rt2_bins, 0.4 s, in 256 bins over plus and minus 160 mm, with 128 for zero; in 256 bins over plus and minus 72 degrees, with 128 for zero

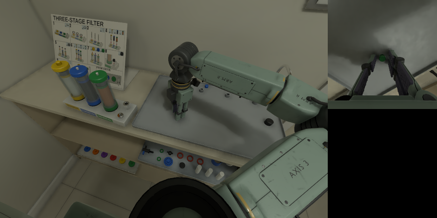R 607 87 875, 0 0 -100, -66 -75 0, 32. Base. Head 18 49. Camera 230 24 1329, 62 20 -75, 31 -95 0

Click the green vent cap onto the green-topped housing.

0 128 128 128 128 128 128 238 128 128 128 128 128
